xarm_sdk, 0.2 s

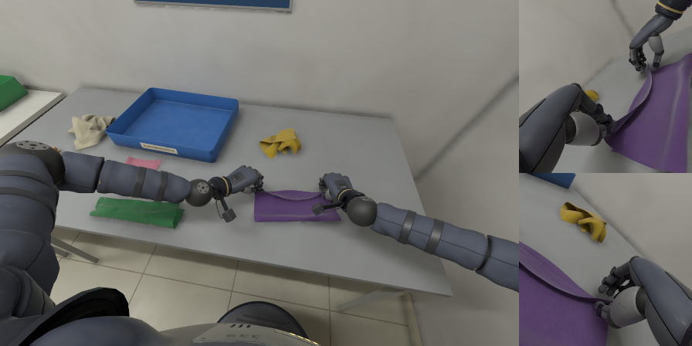R 556 -139 26, 30 8 -95, 92 24 31, 15, tips 16 34 123, 21 62 125, 4 66 125, -12 63 122, -27 65 109. L 507 80 57, 30 -37 -88, -68 57 -47, 0, tips 13 -43 124, 22 -46 124, 4 -49 126, -13 -47 121, -28 -49 109. Base. Head 10 52. Camera 124 13 642, 60 11 -79, 17 -98 0
right.set_servo_cartesian([555.9, -138.6, 26.0, 162.2, 0.2, 104.8])
right.set_gripper_position(134)
right.move_thumb(15.8, 34.1, 123.1)
right.move_index(21.0, 62.5, 124.8)
right.move_middle(3.9, 66.0, 124.6)
right.move_ring(-12.5, 63.1, 121.6)
right.move_little(-27.5, 64.9, 109.3)
left.set_servo_cartesian([507.0, 80.2, 56.7, -152.0, -4.4, -132.2])
left.set_gripper_position(0)
left.move_thumb(13.1, -43.4, 124.1)
left.move_index(21.9, -46.2, 124.2)
left.move_middle(3.8, -49.3, 126.0)
left.move_ring(-13.0, -46.5, 121.2)
left.move_little(-27.9, -49.1, 109.4)
base.move(0.0, 0.0, 0.0)
head.move(10.0, 52.1)

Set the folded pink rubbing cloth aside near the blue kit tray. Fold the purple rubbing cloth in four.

right.set_servo_cartesian([556.0, -138.6, 25.8, 162.1, 0.1, 104.7])
right.set_gripper_position(196)
right.move_thumb(15.2, 28.2, 124.1)
right.move_index(20.8, 65.6, 125.2)
right.move_middle(3.8, 65.5, 125.1)
right.move_ring(-12.5, 65.7, 121.6)
right.move_little(-27.4, 67.6, 109.3)
left.set_servo_cartesian([507.0, 80.3, 56.6, -152.0, -4.4, -132.2])
left.move_thumb(16.9, -61.4, 116.7)
left.move_index(20.0, -39.3, 121.4)
left.move_middle(4.7, -43.5, 123.0)
left.move_little(-27.8, -49.0, 109.4)
head.move(10.1, 52.1)
